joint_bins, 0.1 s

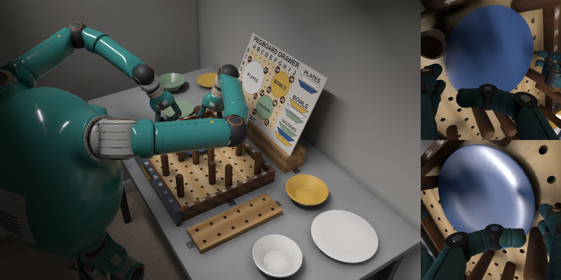R joints 67 60 -49 84 -76 96 -89, 461 -231 95, -26 32 -91, 55 -73 -41, 28, tips 0 24 112, 12 69 149, -12 70 148. L joints 110 24 -89 101 -99 57 52, 399 -155 121, 25 -33 -91, 55 -73 41, 28, tips 0 -24 112, 12 -70 149, -12 -68 149. Torso joints 482. Base. Camera -550 -864 974, 67 40 -62, 50 -87 -2

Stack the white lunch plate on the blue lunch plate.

133 130 130 128 132 133 131 57 128 128 126 128 128 128 128 128 128 131 130 132 128 134 131 125 55 128 127 127 128 128 128 128 128 128 128 128 128 128
